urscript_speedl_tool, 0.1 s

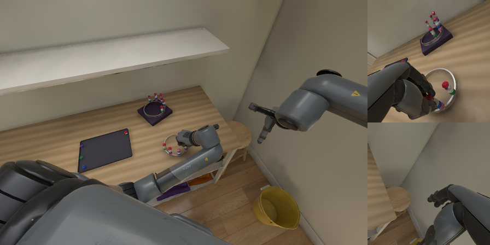R 306 426 309, 0 100 0, 61 0 79, 96, tips 17 -13 122, 29 106 123, 6 107 125, -18 107 121. L 14 634 367, 0 100 1, 81 1 -59, 5, tips 16 -36 124, 25 -58 124, 6 -57 124, -13 -42 57. Camera 1500, 0 78 63, 100 0 0

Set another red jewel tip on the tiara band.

speedl(in_tool([0.000, 0.000, 0.000, 0.00, 0.00, 0.00]), a=5) # right
rq_move(0) # right
set_thumb([0.000, 0.000, 0.000]) # right
set_index([0.000, 0.000, 0.000]) # right
set_middle([0.000, 0.000, 0.000]) # right
set_ring([0.000, 0.000, 0.000]) # right
speedl(in_tool([-0.004, 0.002, 0.000, 0.01, 0.00, 0.61]), a=5) # left
rq_move(255) # left
set_thumb([0.000, 0.000, 0.000]) # left
set_index([0.000, 0.000, 0.000]) # left
set_middle([0.000, 0.000, 0.000]) # left
set_ring([-0.002, -0.012, -0.014]) # left
